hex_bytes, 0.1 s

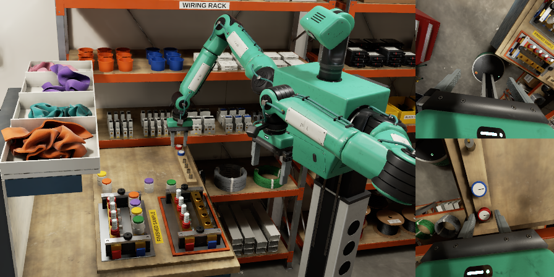R -75 979 1988, -1 100 -1, -97 -1 -23, 46. L 207 644 1173, 0 100 0, -56 0 83, 110. Base. Camera 1039, 3 43 90, 100 -6 0

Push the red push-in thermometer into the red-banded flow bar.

800800800800800800959800800800800800800000800800800
